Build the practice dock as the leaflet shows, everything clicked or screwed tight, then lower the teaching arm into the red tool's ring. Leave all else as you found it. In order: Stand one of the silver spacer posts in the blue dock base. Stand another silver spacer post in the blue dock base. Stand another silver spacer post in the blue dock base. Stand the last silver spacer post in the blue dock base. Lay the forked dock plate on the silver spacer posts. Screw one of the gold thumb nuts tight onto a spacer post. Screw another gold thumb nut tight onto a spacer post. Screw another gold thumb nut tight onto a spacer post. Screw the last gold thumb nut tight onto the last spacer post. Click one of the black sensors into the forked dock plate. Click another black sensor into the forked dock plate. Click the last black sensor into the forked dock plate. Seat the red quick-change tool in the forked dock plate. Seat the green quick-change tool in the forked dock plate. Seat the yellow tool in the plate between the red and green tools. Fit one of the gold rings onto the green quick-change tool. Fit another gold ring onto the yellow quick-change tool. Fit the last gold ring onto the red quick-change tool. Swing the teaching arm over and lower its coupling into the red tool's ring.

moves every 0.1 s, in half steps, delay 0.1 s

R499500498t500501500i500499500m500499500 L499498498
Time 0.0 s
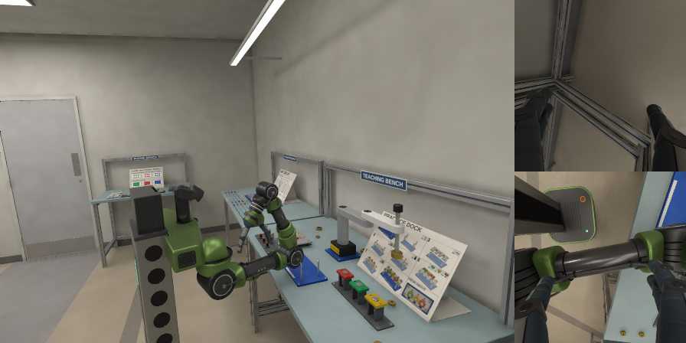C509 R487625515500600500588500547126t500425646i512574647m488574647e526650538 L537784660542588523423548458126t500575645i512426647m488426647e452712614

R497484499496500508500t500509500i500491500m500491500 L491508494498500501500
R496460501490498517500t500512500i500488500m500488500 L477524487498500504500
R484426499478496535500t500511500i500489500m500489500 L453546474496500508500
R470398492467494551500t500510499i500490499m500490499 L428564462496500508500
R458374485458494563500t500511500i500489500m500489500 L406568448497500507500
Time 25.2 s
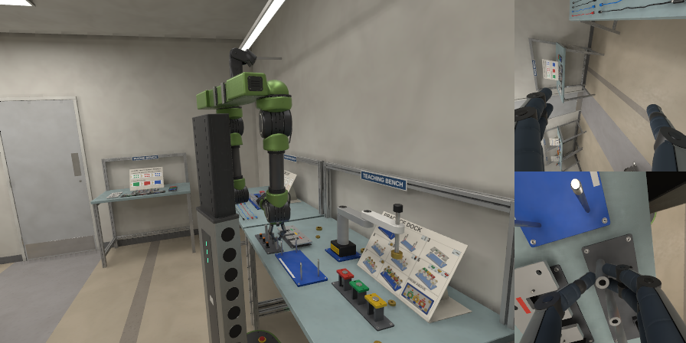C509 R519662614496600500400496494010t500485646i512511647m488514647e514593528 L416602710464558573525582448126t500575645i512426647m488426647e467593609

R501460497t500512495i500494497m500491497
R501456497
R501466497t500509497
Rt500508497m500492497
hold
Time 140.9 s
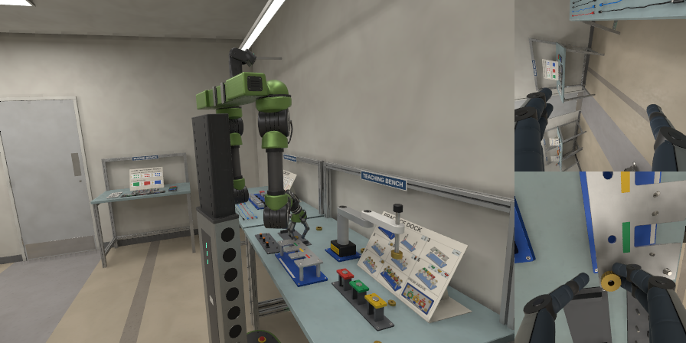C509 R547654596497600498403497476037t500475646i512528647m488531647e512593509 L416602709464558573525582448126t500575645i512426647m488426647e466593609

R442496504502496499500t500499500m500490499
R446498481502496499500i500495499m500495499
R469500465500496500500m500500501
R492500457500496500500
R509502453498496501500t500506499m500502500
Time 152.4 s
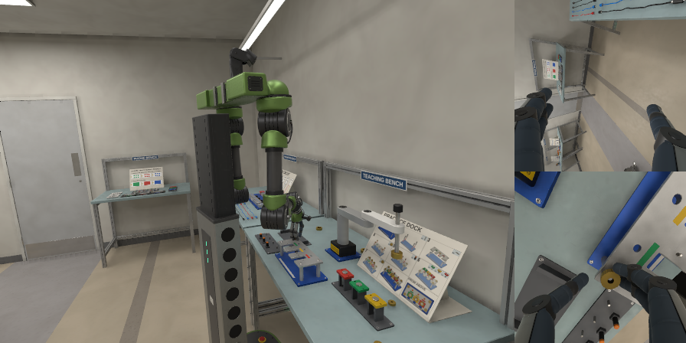C509 R545654598498600497441497419038t500474645i512529647m488530647e509592503 L416602709464558573525582448126t500575645i512426647m488426647e467593609

R458496456502496499500m500491498
R483498451500496500500i500496500m500498500
R511498459500496500500i500499500m500501501
R528502464498496501500m500503501
R526502482498496501500t500508498
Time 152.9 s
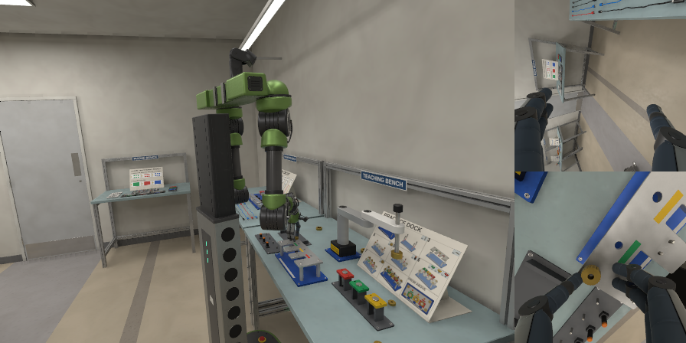C509 R542653592499600498444498417041t500467647i512525647m488524647e507590496 L416602710464558573525582448126t500575645i512426647m488426647e466593609

R513504513t500510498m500501500
R501502533t500510498
R495502532t500508499
Rt500505499
Rt500501500
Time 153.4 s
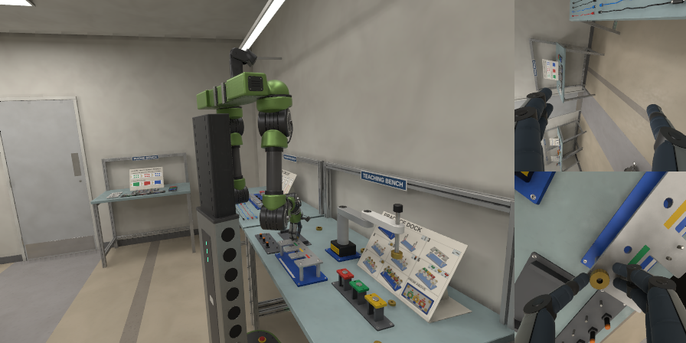C509 R544654595498600498445497417030t500478645i512525647m488525647e508591500 L416602709464558573525582448126t500575645i512426647m488426647e467593609

Rt500497501
Rt500496501
hold
Rt500498500
hold
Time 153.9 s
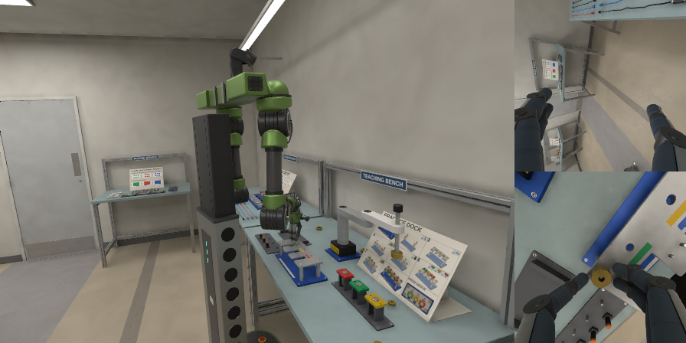C509 R544654596498600498445497417034t500474645i512525647m488525647e508591501 L416602709464558573525582448126t500575645i512426647m488426647e466593609

R500500500
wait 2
Rt500508500i500492500m500491500
Rt500503499i500497499m500497499
Rt500514496i500489497m500489497
Rt500525489i500480493m500480493
Rt500530485i500476491m500475490
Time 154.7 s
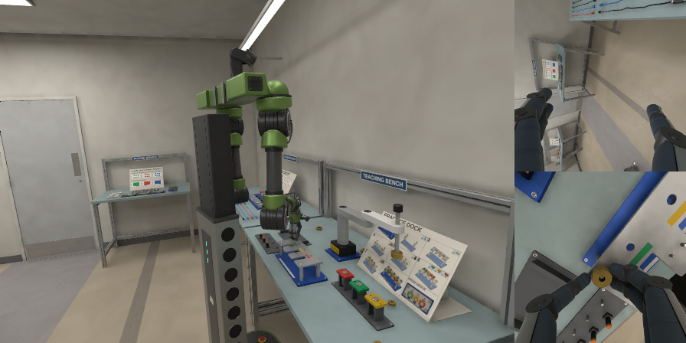C509 R544654596498600498445497417020t500482644i512519645m488519646e508591501 L416602709464558573525582448126t500575645i512426647m488426647e466593609

Ri500477491m500476490
R501500497t500528485i500477490m500475489
Ri500476490
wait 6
R501500497502514499500
R501500497502540499500
R501500497500564500500
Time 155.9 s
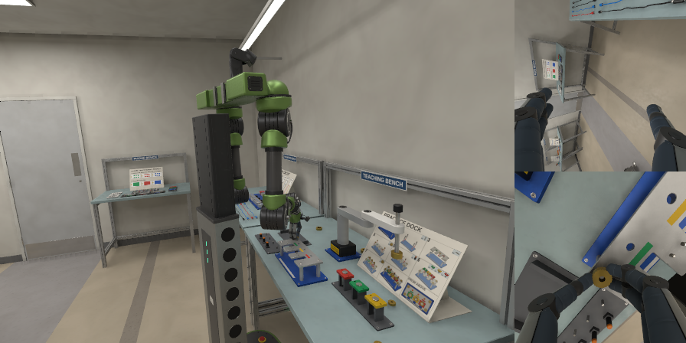C509 R544654596498600498440497420017t500483643i512517645m488517646e508591501 L416602710464558573525582448126t500575645i512426647m488426647e466593609

R501500497500578500500
R502498496500584500500
R502498496502586499500
R501498497502588499500
R501498497499588498500
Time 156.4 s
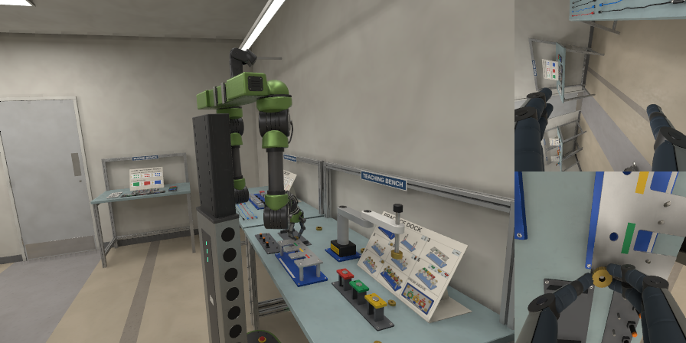C509 R544654596497600499407497464016t500483643i512517645m488517646e511592505 L416602710464558573525582448126t500575645i512426647m488426647e466593609

R501498497499588498500
R501498497500588500500
R500498500502586499500
R499500503500586500500i500481491m500472487
R499498506500588500500i500484492
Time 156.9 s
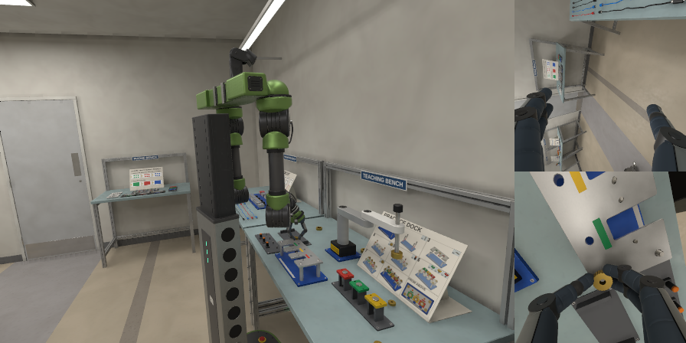C509 R544654594497600501403497522013t500485643i512510644m488520646e513593513 L416601709464558573525582448126t500575645i512426647m488426647e467593609

R501498509500588500500i500487493m500469486
R502498511499574498500
R503498512499548498500i500488493m500471488
Ri500495498
R505500511i500498500m500470487
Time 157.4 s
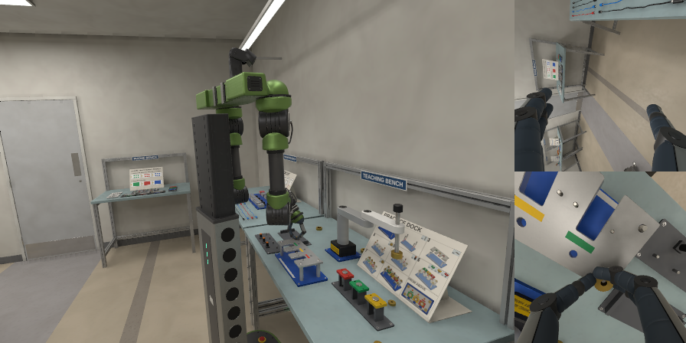C509 R543654593498600501421498561007t500486642i512499638m488522647e514594519 L416601709464558573525582448126t500575645i512426647m488426647e466593609

hold
hold
R502502506t500513494i500499500m500484495
R501502502t500499500i500499500m500499500
R500502500t500498500i500501500m500501500
R500498500t500497500i500503500m500502500
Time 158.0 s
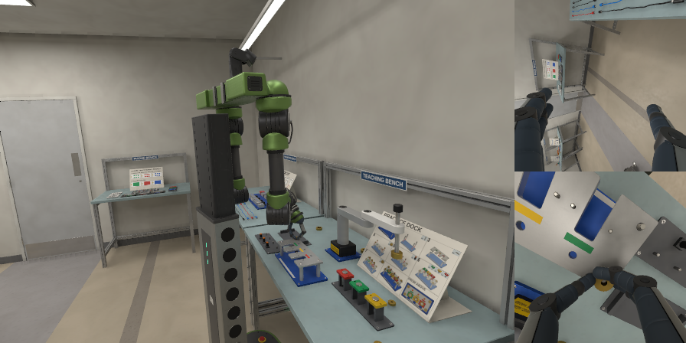C509 R543654593498600501422498562010t500484643i512499639m488524647e514593519 L416602709464558573525582448126t500575645i512426647m488426647e466593609

R501480502503498501500t500497500i500505501m500503500
R505458504t500491501i500518504m500507500
R518446495504498499500t500490502i500527507m500508500
R534448479504500499500t500491502i500527506m500504499
R554456448502504499500i500515504m500499500
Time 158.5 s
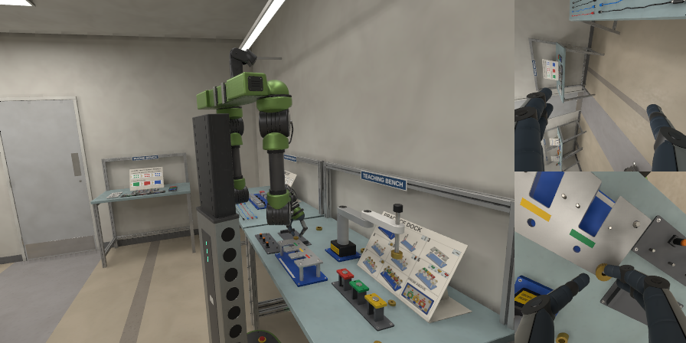C509 R546647593498600503422497562036t500474644i512523645m488532647e514593518 L416602710464558573525582448126t500575645i512426647m488426647e467593609

R572460421500510500500t500497501i500505502m500497500
R582466400498514501500t500498501
R587474390497516502500
R586480385497516499500
R585486384497516499500
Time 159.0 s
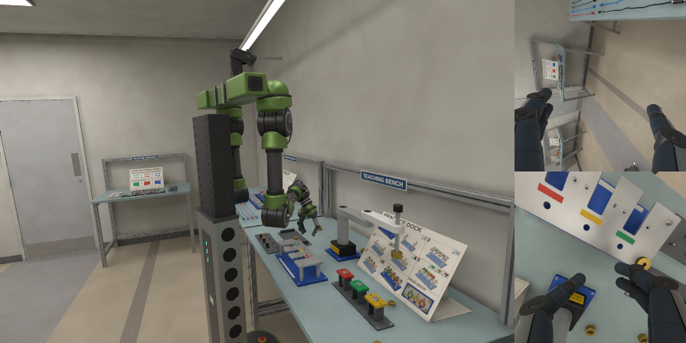C509 R561641575497600503427496569040t500471646i512528647m488529647e509593510 L416602709464558573525582448126t500575645i512426647m488426647e466593609

R583490380499516498500i500501500
R580494380499514498500
R578500376499514498500
R574504374499512498500
R571510374499512498500
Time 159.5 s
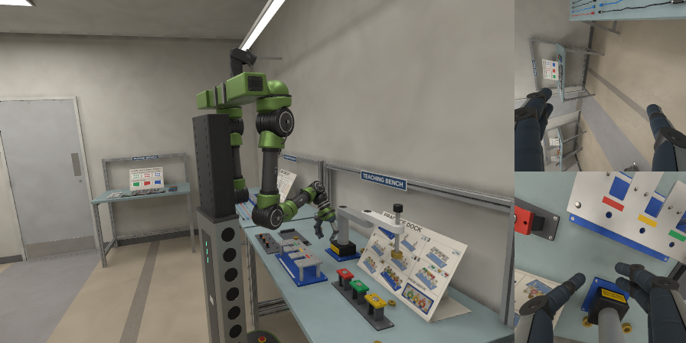C509 R577640551497600503435496576041t500471646i512529647m488529647e500592509 L416602709464558573525582448126t500575645i512426647m488426647e466593609

R568512373499510498500
R567518372498510497500
R564520371
R562526371499504498500
R560530369499502498500
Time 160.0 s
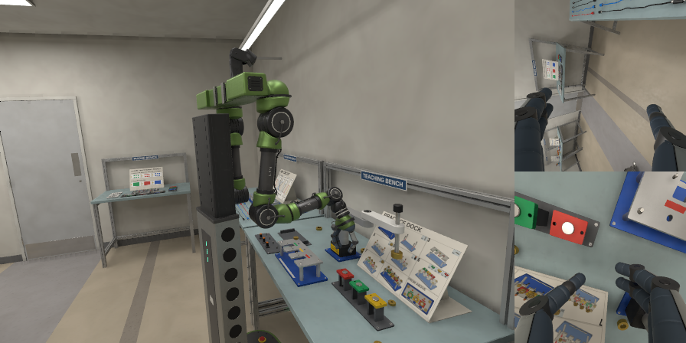C509 R590643526497600503439496579041t500471646i512529647m488529647e498592516 L416602709464558573525582448126t500575645i512426647m488426647e466593609

R559534370499498498500
R559538370499494498500
R561542373499490498500
R562546375499484498500
R567548379499478498500
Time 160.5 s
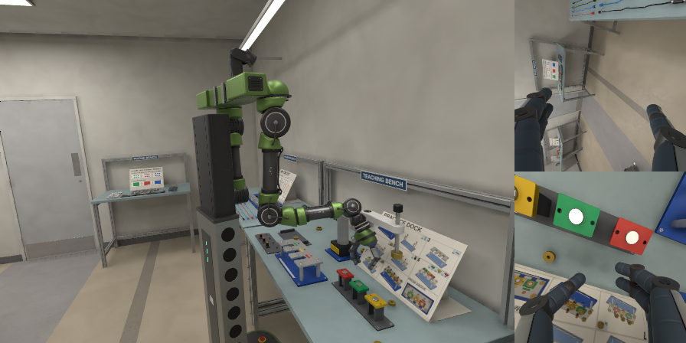C509 R602651500497600504436495577041t500471646i512529647m488529647e507593521 L416602709464558573525582448126t500575645i512426647m488426647e466593609

R572550385499472498500
R574548399498466497500
R570546415498466497500
R553546442498472497500
R533546467499482498500
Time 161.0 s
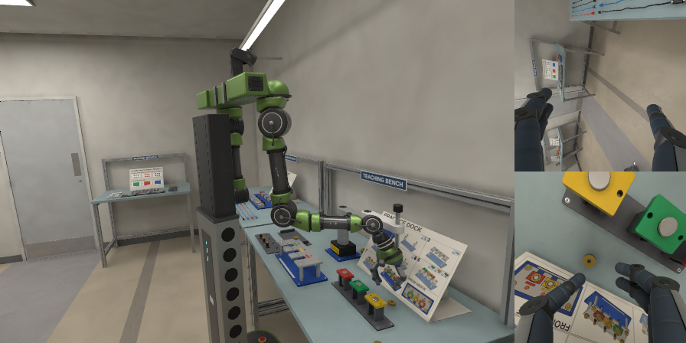C509 R616660481497600503422496562041t500471646i512529647m488529647e522593518 L416601709464558573525582448126t500575645i512426647m488426647e466593609

R514534485
hold
hold
R500500500
hold
hold
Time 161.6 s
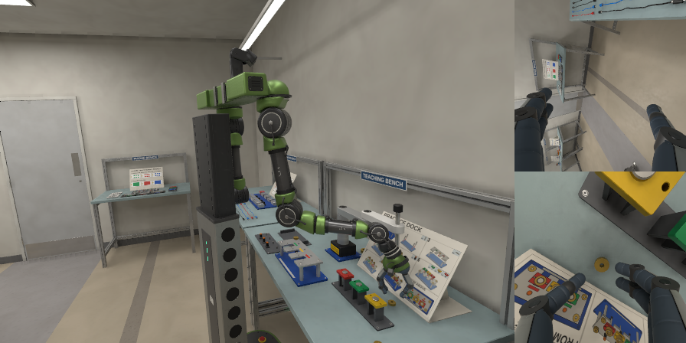C509 R618665479497600502420496559041t500471646i512529647m488529647e525593517 L416602709464558573525582448126t500575645i512426647m488426647e466593609

R496522501
R492544503499498498500
R491560501
R494560502
R497544499
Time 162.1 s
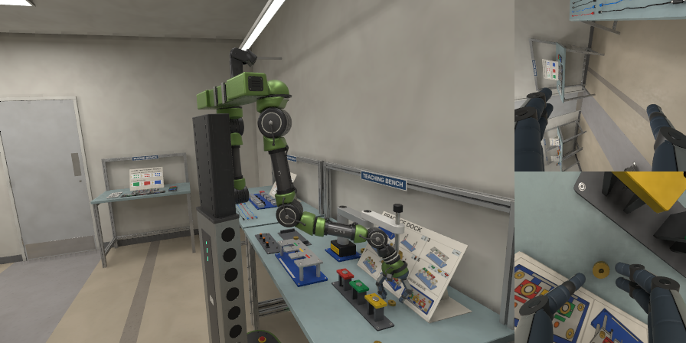C509 R617673479497600502419497559041t500471646i512529647m488529647e526593516 L416602709464558573525582448126t500575645i512426647m488426647e466593609

hold
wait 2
Rt500499500
hold
Rt500509500i500492500m500491500
R496502501503502501500t500512500i500488500m500488500
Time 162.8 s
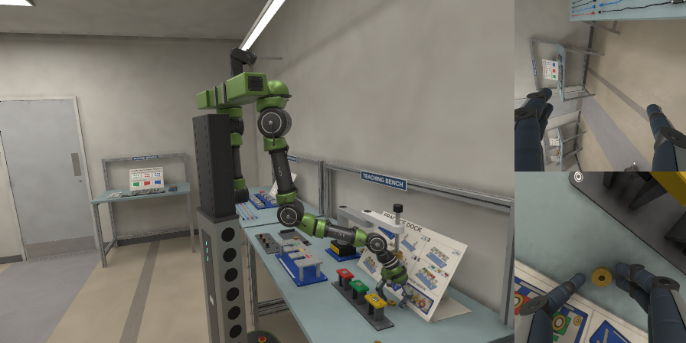C509 R617676479498600501419497559041t500470645i512529647m488528647e526593516 L416602709464558573525582448126t500575645i512426647m488426647e466593609

Rt500512500i500488500m500487500
Rt500502499i500498499m500498499
R496502501501500502500t500508497i500494498m500493498
Rt500516493i500489495m500488495
Rt500521491i500484494m500484494
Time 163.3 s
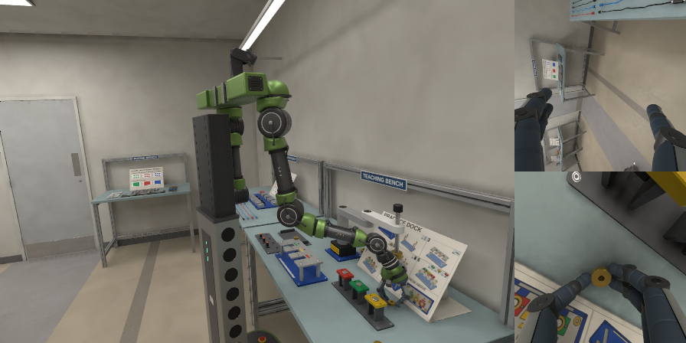C509 R617676479498600502419497559020t500481644i512518646m488518646e526593516 L416602709464558573525582448126t500575645i512426647m488426647e467593609

Rt500519492m500484494
Rt500518493
hold
Rt500517493
hold
R499492498
R499480498
R499468498
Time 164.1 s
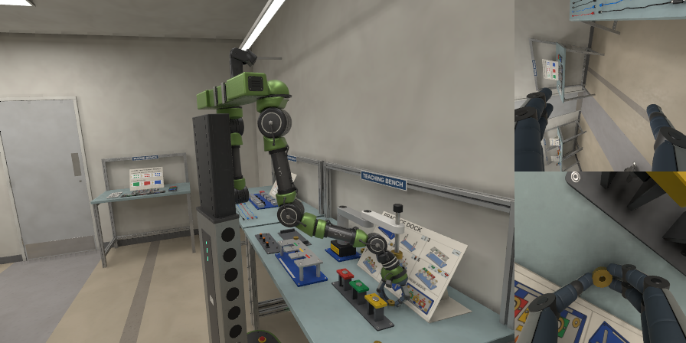C509 R616676479497600503419496559017t500483644i512518646m488518646e526593516 L416602709464558573525582448126t500575645i512426647m488426647e466593609

R500462500
R498466501
hold
hold
hold
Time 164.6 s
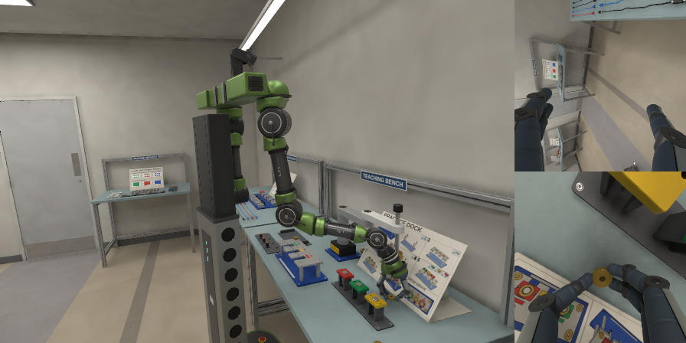C509 R616670480497600503419496559017t500483644i512518646m488518646e525593517 L416602709464558573525582448126t500575645i512426647m488426647e466593609

hold
R485460513500498500500
R469422529500494500500
R452390547500490500500
R444382563501486502500
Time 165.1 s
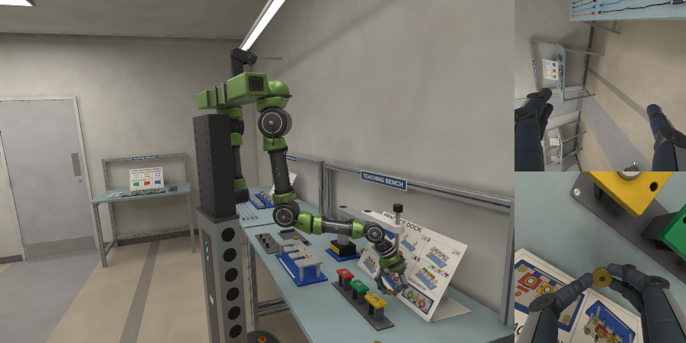C509 R613661483497600502418496557017t500483644i512518646m488517646e519593519 L417601709464558573525582448126t500575645i512426647m488426647e467593609

R443384576501484502500
R443388583501482502500
R444394592501480502500
R446400598501478502500
R448406604501476502500
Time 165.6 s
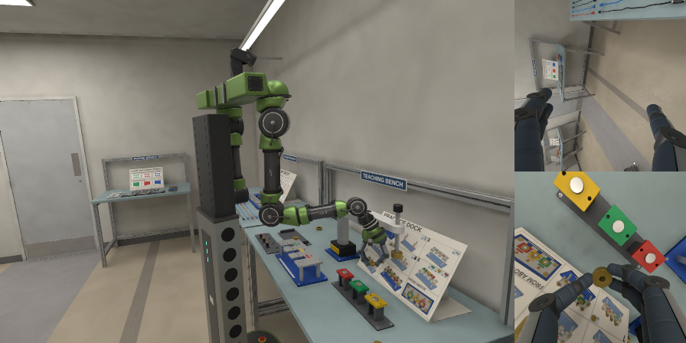C509 R602639500497600502412496547017t500483644i512518646m488517646e504593522 L416602709464558573525582448126t500575645i512426647m488426647e466593609

R448410608501474502500
R449416613502470503500
R448422618502468503500
R448430623504466502500
R448438625502464503500
